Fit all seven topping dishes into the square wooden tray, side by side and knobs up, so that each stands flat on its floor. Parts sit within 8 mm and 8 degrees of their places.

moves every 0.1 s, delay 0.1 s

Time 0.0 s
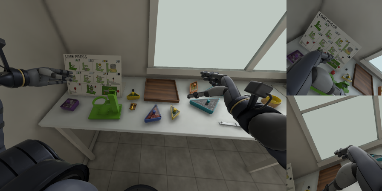C544 R552561331440545566559469575096t515488623i521606624m504606625r487607622l472604602e624591242 L420567352583543536551470419096t515512623i521394624m504394625r487393622l472396602e386602263

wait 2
Li501500500r500511501l500502501
Li502500500m501500500r500542494l502524507
Li502500500m502500500r502563467l506554496
Lr503549448l507560468
Lr502521458l505536455
Ll501510466
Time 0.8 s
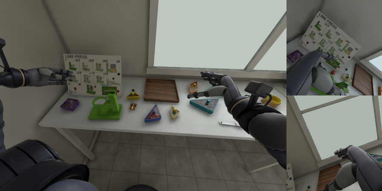C544 R553561331440545566559469575096t515488623i521606624m504606625r487607622l472604602e624591242 L420567352583543536551470419096t515512623i523395624m506394625r490460579l478460585e386602263

Ll500499485
Lr500500498
Lr500500498l500499497
Ri501500500r500489501l500498501 Lr500500498
Ri502500500m501500500r500458494l502476507 Lr500500498
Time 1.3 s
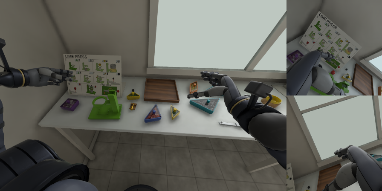C544 R553561331440545566559469575096t515488623i521606624m504606625r487604622l472604603e624591242 L420567352583543536551470419096t515512623i523394624m506394625r490461568l478461560e386602263

Rm502500500r502437467l506446496 Ll501500500
Rm502500500r503451448l507440468
Ri501500500r502479458l505464455 Lr500499499
Rl501490466
Rl500501485
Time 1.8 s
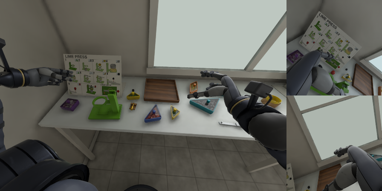C544 R552561331440545566559469575096t515488623i524605624m506606625r490539570l478538564e624591242 L420567352583543536551470419096t515512623i523394624m506394625r490460567l479461560e386602263

Rr500500498 Lt500499500i500502500m500501500
Rr500500498l500501497 L504505499500501501500t500491501i500512501m500509500
Rr500500498 L510513497499502502500t500488501i501515501m500512500
Rr500500498 L517520495499504504500t500486501i501513500m500512500
L521526494499505505500t500489500i500512500m500512500
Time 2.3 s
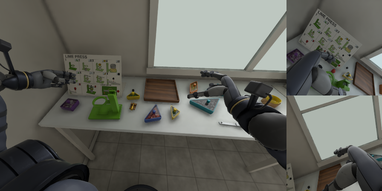C544 R552561331440545566559469575096t515488623i524605624m506606625r490539568l478539560e624591242 L424572350582547533549471418077t515500624i524410625m506406625r490460566l479461560e387604261

Rr500501499l501500500 L524532492499506506500t500488500i500512500m500512500
Rr500501499 L527536490499507507500t500487500i500512500m500512500
L528539490499507507500t500488500i500511500m500512500
L528540490499507508500t500490500i500505500m501511500
L527540490500508508500t500498500i500504500m501505500
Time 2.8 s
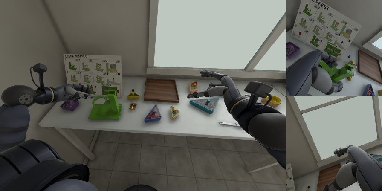C544 R552561331440545566559469575096t515488623i524605624m506606625r490540567l479539560e624591242 L439593345579558521542476412041t515482624i524427625m506425625r490460566l479461560e392610252

L526540490500508508500t500497500m500504500
L528539491500508508500t500499500i500501500m500501500
L530536492500509509500t500492499i499504500m500505499r500500498l500500499
L534525494501510511500t500497500i500501500m500502500r500500499
L538510497501511512500t500499500i500499500m500499500l500501500
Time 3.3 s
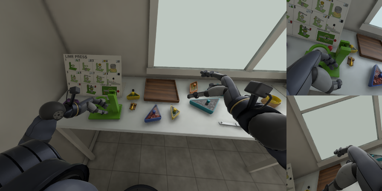C544 R552561331440545566559469575096t515488623i524605624m506606625r490540567l479539560e624591242 L455613340570571509529483406030t515476624i523431625m506431625r490460565l479461559e395612249

L540502502502512512500t500502500m500498500r500500501l500500501
L541499506503513512500
L544499509503512512500
L546499512503512512500
L547499515504512511500
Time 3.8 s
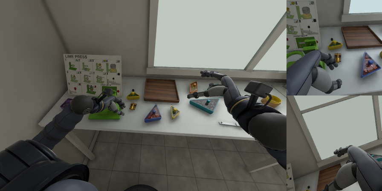C544 R552561331440545566559469575096t515488623i524605624m506606625r490540567l479539560e624591242 L478614344552585498509492401034t515478624i524429625m507429625r490460566l479461560e395608280

L549499516505511510500
L550503515505510509500
L549508513505510508500
L547513511504509507500
L544517509504508506500
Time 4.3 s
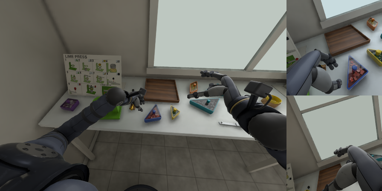C544 R552561331440545566559469575096t515488623i524605624m506606625r490540567l479539560e624591242 L504617352536593498491501400034t515478624i524429625m507429625r490460566l479461560e417612303

L538516507504507505500
L529513504504505503500
L518508502502503502500
L507503500
hold
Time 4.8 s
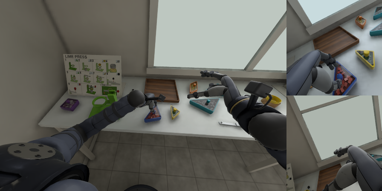C544 R552561331440545566559469575096t515488623i524605624m506606625r490540567l479539560e623591242 L517623354530596500482505402034t515478624i524429625m507429625r490460566l479461560e429614307

hold
L500502500
L501513500500500499500
L501523500
L500521500
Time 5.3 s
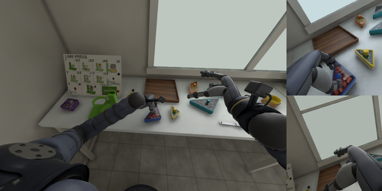C544 R552561331440545566559469575096t515488623i524605624m506606625r490540567l479539560e624591242 L518629354531595499482505402034t515478624i524429625m507429625r490460566l479461560e428616304

L500513500
L500506500
hold
hold
Lt500496500i500504500m500504500
Li500505500
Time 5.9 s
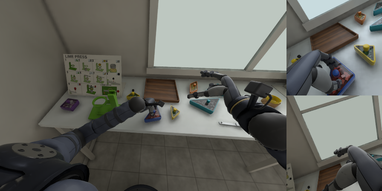C544 R552561331440545566559469575096t515488623i524605624m506606625r490540567l479539560e624591242 L518632354531595500482505402034t515478624i524429625m507429625r490460566l479461560e427617303

Lt500496500i500505500m500504500
Lt500496500i500505500m500504500
Li500505500m500504500
Lt500497500i500505500m500504500
Lt500497500i500505500m500504500
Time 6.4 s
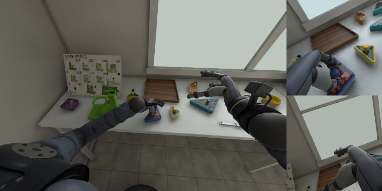C544 R552561331440545566559469575096t515488623i524605624m506606625r490540567l479539560e624591242 L518632354531595500482505402020t515471624i524437625m506436625r490460566l479461560e427617303

Lt500496500i500505500m500504500
Lt500496500i500506500m500505500
Lt500501500i500500499m500505500
Lt500496499i499503499m500501500
Lt501487497i499506498m499503498r500500497l500500498
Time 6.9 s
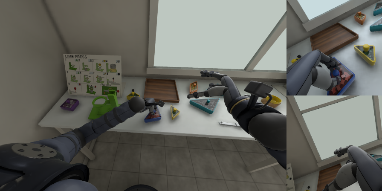C544 R552561331440545566559469575096t515488623i524605624m506606625r490540567l479539560e624591242 L518632354531595500482505402015t515471625i524441626m507441626r490460566l479461560e427617303

Lt501484496i499507498m499504498l501500497
Lt501486496m500505498r500500497
Lt501486496i498509497m500506497r500500497l501499497
Lm500507497r500500497
L500499500r500500497l500500498
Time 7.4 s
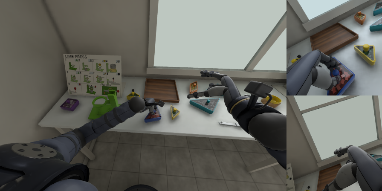C544 R552561331440545566559469575096t515488623i524605624m506606625r490540567l479539560e624591242 L518632354531595500482505402012t515468624i524442626m506441625r490460561l479460555e427617303

L500494499t502485495r500500497l500500498
L500487499l500500498
L500478500t502484495i498509497r500499497l500499498
L500469501t502483495i498510497m500508497l500499498
L500460501t502481493i498511496m499509496
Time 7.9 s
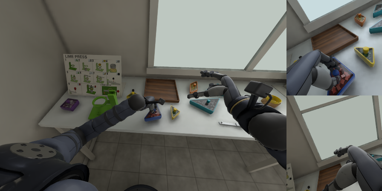C544 R552561331440545566559469575096t515488623i524605624m506606625r490540567l479539560e624591242 L518623354531595500482505402012t515468624i524442626m506441625r490459557l478459552e429615306

L499455502500498500500r500499499l500499499e512486521
L496458509500492500500l500499499e515485522
L493464516500486500500r499499499e518486520
L492471520500483500500
L492476521500482500500
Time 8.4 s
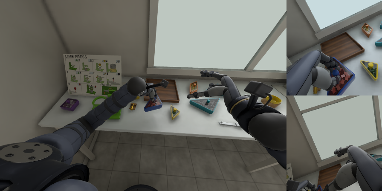C544 R552561331440545566559469575096t515488623i524605624m506606625r490540567l479539560e624591242 L516604359531595504497505400011t515468624i525443626m505441625r490458556l478458551e438608317

L492479521500481500500
L492481521500481500500
L491487521500481500500
L491493521501482500500
L492498521501483500500e509491507
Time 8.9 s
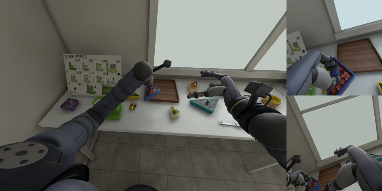C544 R552561331440545566559469575096t515488623i524605624m506606625r490540567l479539560e624591242 L510594373527595516536505407011t515468624i525443626m505441625r490458556l478458551e447602323

L493499519500483500500e503486510
L495499515500486500500e494478514
L495499512500490501500e489476514
L496499506500494500500e492484509
L499499501
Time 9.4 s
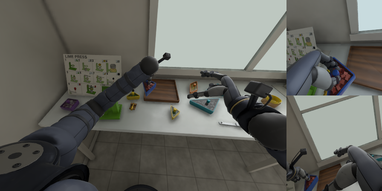C544 R552561331440545566559469575096t515488623i524605624m506606625r490540567l479539560e624591242 L507594381522595521556506417011t515468624i525443626m505441625r490458556l478458551e445592329

hold
hold
L500499500
hold
hold
B502500498
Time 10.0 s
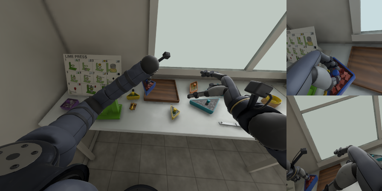C544 R552561331440545566559469575096t515488623i524605624m506606625r490540567l479539560e624591242 L507594381523595521556505418011t515468624i525443626m505441625r490458556l478458551e445592329

B504500496
B506500494
B508500492
Lt503481494i497511496r500499500 B509500491
B509500491
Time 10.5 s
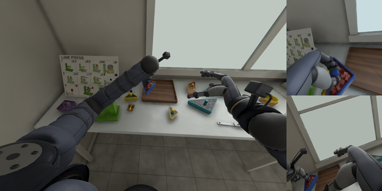C544 R552561331440545566559469575096t515488623i524605624m506606625r490540567l479539560e624591242 L507594381523595521556505418011t515468624i524443626m505441625r490458556l478458551e445592329

B509500491
B509500491
B509500492
B507500493
B505500495
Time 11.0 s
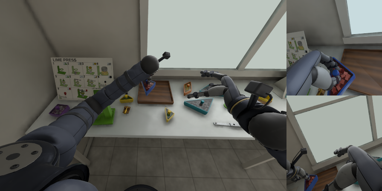C544 R552561331440545566559469575096t515488623i524605624m506606625r490540567l479539560e623591242 L507594381523595521556505418011t515468624i524442626m505441625r490457556l478458551e445592329

B503500497
hold
hold
B501500500
hold
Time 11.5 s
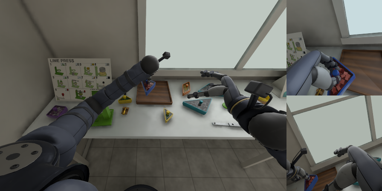C544 R553561331440545566559469575096t515488623i524605624m506606625r490540567l479539560e624591242 L507594381523595521556505418011t515468624i524442626m505441625r490457556l478458551e445592329

B501500499
B502500498
hold
B502500498
B503500497
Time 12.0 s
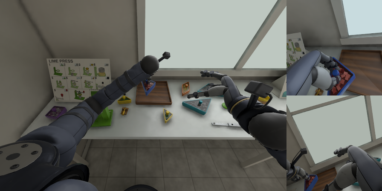C544 R552561331440545566559469575096t515488623i524605624m506606625r490540567l479539560e624591242 L507594381523595521556505418011t515468624i524442626m505441625r490457556l478458551e445592329

B503500496
B503500497
B504500497
B504500496
B504500496
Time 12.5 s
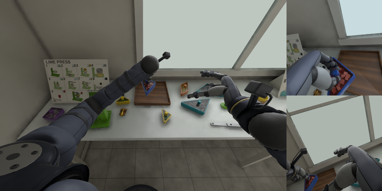C544 R552561331440545566559469575096t515488623i524605624m506606625r490540567l479539560e624591242 L507594381523595521556505418011t515468624i524442626m505441625r490457556l478458551e444592329

B504500496
B504500496
B505500495
B505500495
B505500495
